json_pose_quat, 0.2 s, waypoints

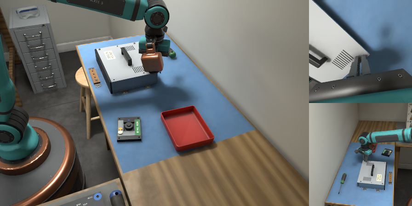R 641 -257 71, 0 0 -100, 74 -67 0, 7. Camera 195 -957 633, 40 62 -67, 85 -52 3
{"arm": {"position": [0.641, -0.257, 0.071], "rotation": [0.002, -0.914, -0.405, 0.000], "gripper": 0.007}}

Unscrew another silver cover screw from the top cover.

{"arm": {"position": [0.640, -0.257, 0.070], "rotation": [0.002, -0.747, -0.664, 0.001], "gripper": 0.000}}
